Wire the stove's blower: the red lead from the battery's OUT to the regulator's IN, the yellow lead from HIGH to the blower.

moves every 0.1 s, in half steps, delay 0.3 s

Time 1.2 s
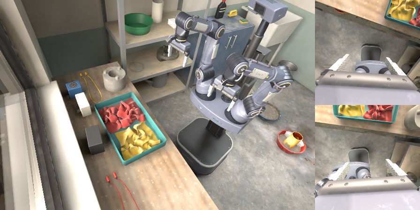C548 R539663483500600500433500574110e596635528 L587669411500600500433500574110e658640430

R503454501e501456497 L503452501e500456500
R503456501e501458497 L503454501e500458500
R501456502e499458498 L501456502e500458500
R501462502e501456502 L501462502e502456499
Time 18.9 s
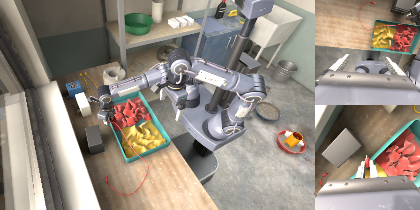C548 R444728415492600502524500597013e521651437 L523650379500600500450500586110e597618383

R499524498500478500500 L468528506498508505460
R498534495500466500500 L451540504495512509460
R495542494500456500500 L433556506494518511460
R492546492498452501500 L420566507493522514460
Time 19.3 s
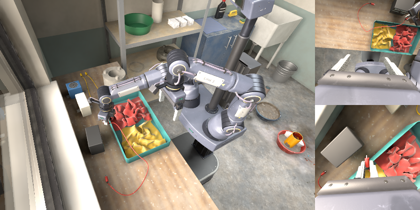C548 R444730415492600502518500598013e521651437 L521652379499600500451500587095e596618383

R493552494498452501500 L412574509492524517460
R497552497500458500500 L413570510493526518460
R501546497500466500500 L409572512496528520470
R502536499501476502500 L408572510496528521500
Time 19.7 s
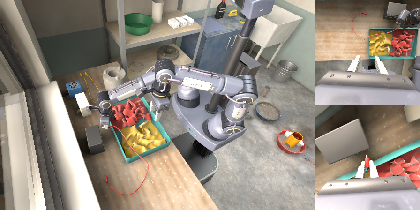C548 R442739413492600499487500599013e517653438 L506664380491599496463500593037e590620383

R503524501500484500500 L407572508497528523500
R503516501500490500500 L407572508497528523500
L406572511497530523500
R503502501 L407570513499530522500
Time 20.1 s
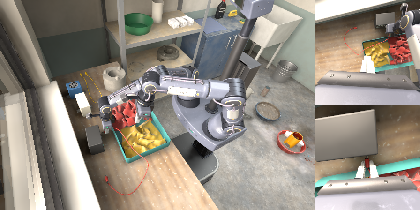C548 R442748412493600497467500594013e514657438 L489678381479598496480500598000e580624382

L405572514500530524500
L406570511502530525500
L407570513502532525500
L407570513504530524500
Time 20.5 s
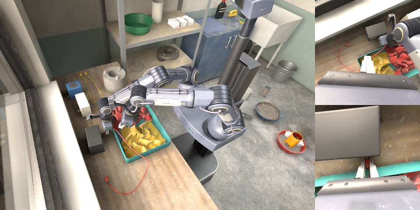C548 R442750412493600497462500593013e513658438 L467695384462592501503500600000e569631380

L412570513506530524500
L418564512505528522500
L428558510506524519500
L438552512506522517500
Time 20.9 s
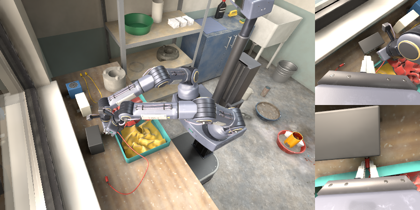C548 R442750412493600497463500593013e513657438 L448710386449585513525500597000e557644375

L451542509507518515500
L464534507505514511500
L479522503503508507500
L490514502502504504500
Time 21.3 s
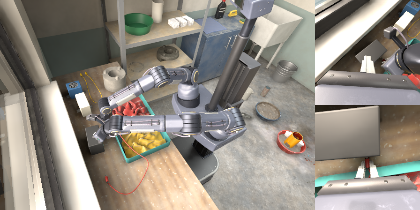C548 R442750412493600497463500593013e513657438 L433722389442577526541500591000e546662372

hold
L501502502
L503498501
hold
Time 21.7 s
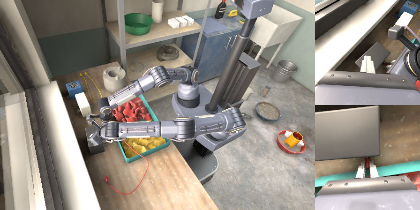C548 R442750412493600497463500593013e513657438 L429727389441575531546500589000e542672372

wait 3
L505496502
hold
hold
L503498501
hold
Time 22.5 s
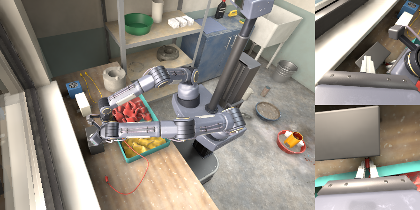C548 R442750412493600497463500593013e513657438 L429727389441574531546500589000e542672372

hold
L505504498
L506510495499496503500
L509516490499494503500
L510520489500494500500
R498498496498498501500 L509524491500494500500
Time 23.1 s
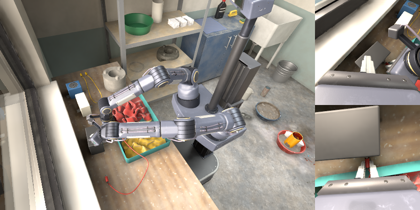C548 R442750412493600497463500593013e513657438 L429728389441574531546500589000e542672371

R493498490 L505524498
R489498490 L503520501500500500500
R485498491 L503514501
R484498494
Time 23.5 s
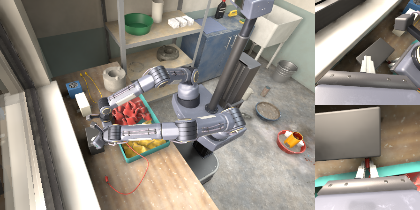C548 R442750412493600496462500592013e513658438 L431732387439574528542501591000e543671369

R484500494
R482498493
R482498493
hold
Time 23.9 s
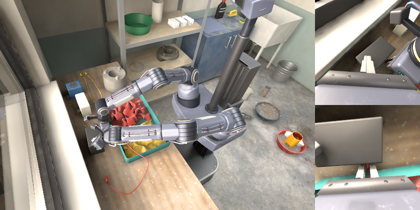C548 R439750410493600497462501592013e511661438 L431734387438574528542500591000e543672369

L501510502
hold
hold
R495498498
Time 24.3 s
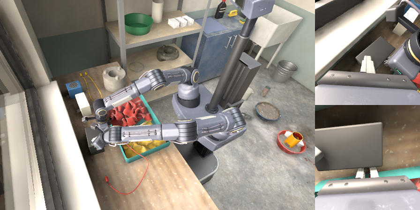C548 R438750409494600497462500592013e509664439 L431734387438574528542500591000e543672369

R500498500e508498492
R503498501
R505498502
hold
hold
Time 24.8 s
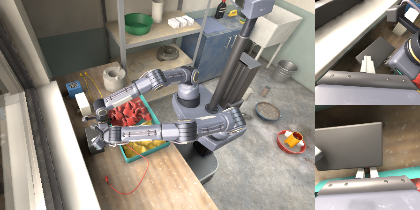C548 R438750409493600497462501592013e509663438 L431734387439574529542500591000e543672369

R505498502500500500517
hold
hold
hold
R503498501
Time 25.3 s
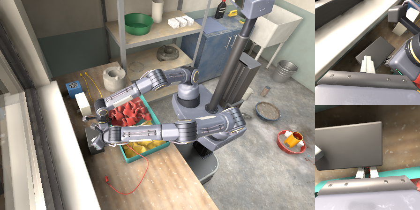C548 R438750409492600496462500592013e510662437 L431734387439574529542500591000e543672369

hold
R501498502
R501488502 L501500502
R501480502 L503490501
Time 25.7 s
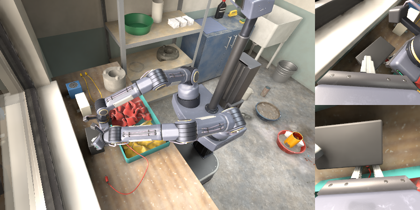C548 R438750409492600496462501592030e511662437 L431734387439574529542500591000e543672369

R501474502 L504480500
R502472504500502500500 L511472500500498500500
R501472508500508500500 L525476498499496498500
R500470515500514500500 L542482492498494495500
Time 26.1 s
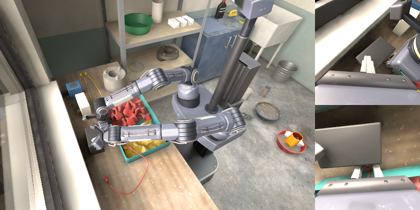C548 R438748409492600496462501592030e511661438 L430733387439574528542500591000e543672369

R497458523500524500500 L567484483497490493500
R493444529500536500500 L589478478496486491500
R494428536500548500500 L605474475494482487500
R493416538500558500500 L609472473495480485500
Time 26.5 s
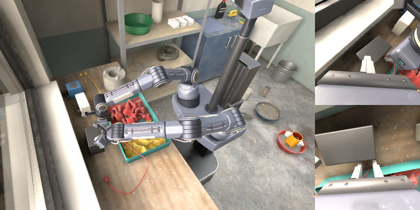C548 R437742412492600497469501595030e512658439 L436729386440576526539500592000e547665368

R492410541500564500500 L612470472495480485500
R493418538502566499500 L613470474496480482500
R493436534502564499500e497500503 L613468474496478482500
R496458530500562500500 L615468473496476482500
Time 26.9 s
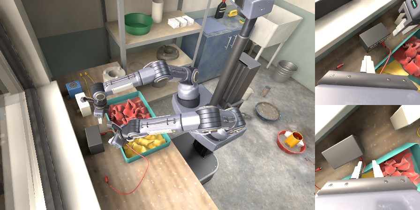C548 R436729418492600499499501600030e514652442 L455724381443581517528500596000e561646366

R497490523500554500500 L615468473498476481500
R498514516500546500500 L613468474500478480500
R499532512500536500500 L613468474500478480500
R501536506500526500500 L614466475500476480500
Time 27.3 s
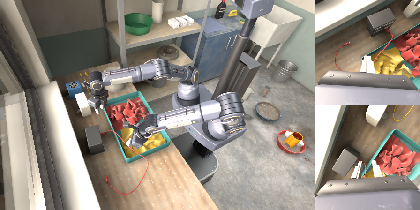C548 R434715425493600503548500588030e514650443 L481717374452588505511500599000e577631370

R502530504500516500500 L615466477500476480500
R503520501500508500500 L612466476502476479500
L612466476502476479500
L614464475504476479500
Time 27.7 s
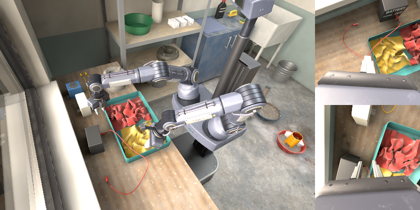C548 R434720427494600505566500575030e513653442 L502712369463593499496500600000e594622374

R501498502 L617462476504474479500
L615462477506474480500
L610464477506476480500
L602466479505478482500
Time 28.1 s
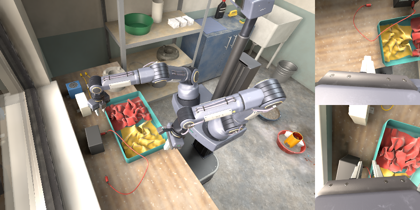C548 R434723427495600505569500572030e513654441 L528704363478597495476500597000e611618377

L595468482506480484500
L584470487507482486500
L565474489505486487500
L552476490504488489500
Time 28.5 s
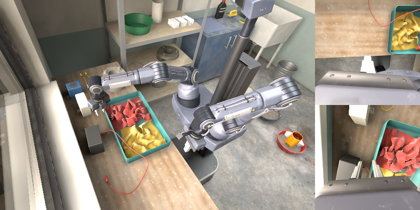C548 R434723427495600505569500573030e513654441 L550697359491599496460500592000e627617381

L532482494502492495500
L521488497501496497500
L509494500501498497500
hold
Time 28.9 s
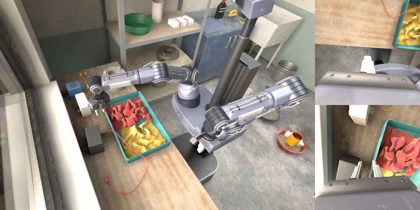C548 R434723427495600505569500573030e513654441 L562693356498600499452500588000e635618383

hold
hold
hold
hold
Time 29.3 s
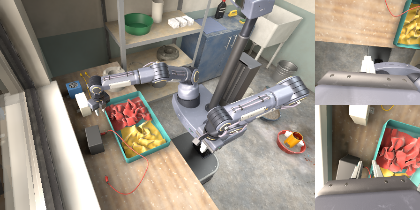C548 R434723427495600505569500573030e513654441 L564691356500600500450500586000e636619384

hold
R502498504
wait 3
B500501505
B499505519
L501500502 B498510537
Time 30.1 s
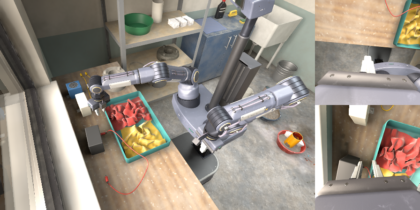C548 R434723427494600505569500573030e513654442 L564691356500600500450500587000e636618384

B498515553
B498517559
B497515555
B498511542
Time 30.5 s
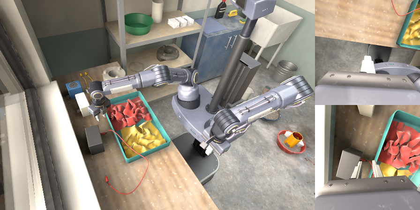C548 R438723414494600505564500577030e515654436 L573691352500600500444500583000e641618384

B499506523
B501503513
B504505522
B507509541
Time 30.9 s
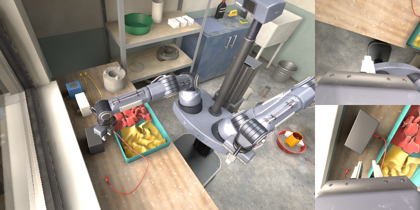C548 R450723386493600504552500585030e523654418 L593692344499600500433499574000e656618387

B509512554
B509513558
B509512551
B507509539
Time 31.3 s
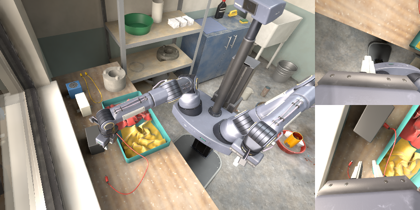C548 R455723370493600503545500589030e526654409 L601691340500600500427500568000e661618387

B503504519
R498500505
hold
hold
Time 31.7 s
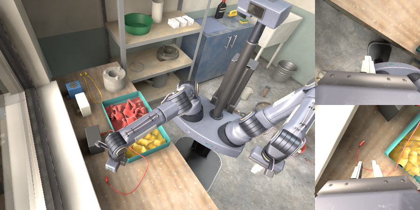C548 R468723346493600503533500594030e534654392 L616692334500600500419500558000e670618390

hold
hold
hold
hold
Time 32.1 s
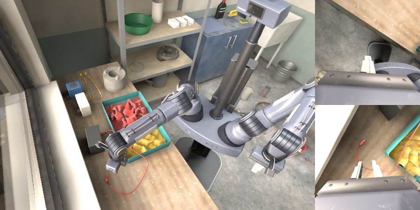C548 R469723345493600503532500595030e535654391 L617691335500600500418500558000e671618390

R496502502493504503500
R493508499485510507500
R487518499483522506500
R480526500484532507500
R472536501489546505500
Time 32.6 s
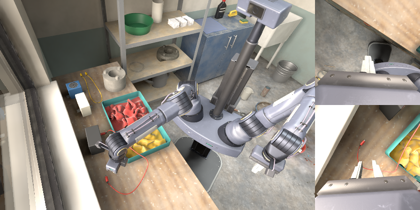C548 R468724345492600501533502594030e535653391 L617692335500600500418500558000e671618390

R470542502495554502500
R467546504500560500500
R469542505500558500500
R474540505500552500500
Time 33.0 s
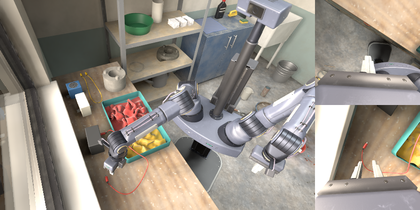C548 R465729345487599493552513584030e536653391 L617691335500600500418500558000e671618390

R476536504498544501500
R479530503498532501500
R482526504500526500500
R488518503500516500500
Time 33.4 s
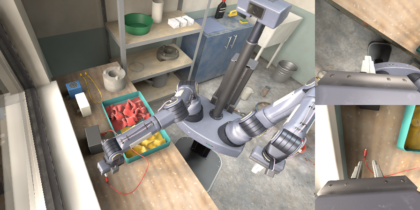C548 R458738345485599499582513556030e532663387 L617692335500600500418500558000e671618390

R493512503500510500500
hold
hold
hold
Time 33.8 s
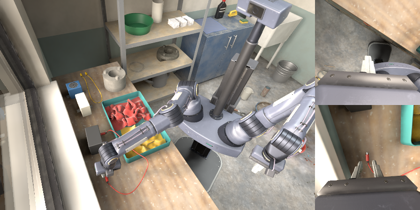C548 R454744346485599502591513539030e528669386 L617692335500600500418500558000e671618390

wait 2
R498508501498500501494
R497518497
R496536495500498500500e495532494
R496544495
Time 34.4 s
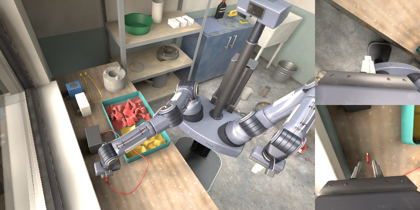C548 R454745345485599502592513537030e527670386 L617692335500600500418500558000e671618390

R497544497
R498534501
R501528502
R501518502
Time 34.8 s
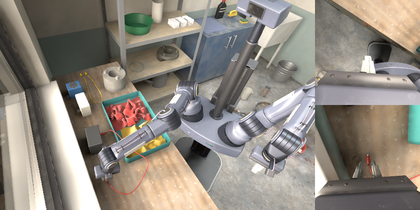C548 R453752344485599502591513538024e526675385 L617692335500600500418500558000e671618390

hold
hold
hold
R501498502498500501476
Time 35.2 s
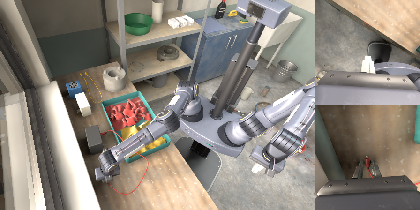C548 R453758344485599501591513538024e525678384 L617692335500600500418500558000e671618390

hold
hold
hold
hold
hold
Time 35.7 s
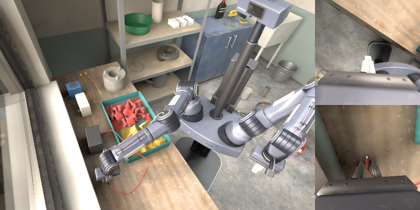C548 R453758344485599501591514538020e525678384 L617692335500600500418500558000e671618390

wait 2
R501488502
R502478505502498499500
R502462519502492499500
R500452535500486500500
R500440555500480500500
